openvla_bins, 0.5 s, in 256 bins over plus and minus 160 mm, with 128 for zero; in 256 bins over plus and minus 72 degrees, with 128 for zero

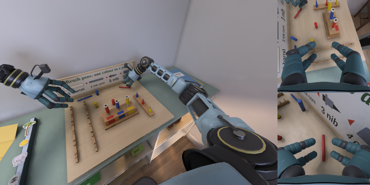R -103 -69 684, -70 48 52, 10 -66 75, 33, tips 19 -25 109, 19 25 109, -19 24 110, -19 -24 109. L -299 23 403, 57 45 69, 36 62 -70, 39, tips 19 28 131, 19 -28 131, -19 -28 131, -19 28 131. Base. Camera 469, 0 -75 -67

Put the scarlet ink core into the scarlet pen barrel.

126 136 134 128 127 127 53 128 132 128 128 124 128 128 123 128 128 132 128 128 128 128 128 128 128 90 128 128 128 128 128 128 128 128 128 128 128 128 128 128 128
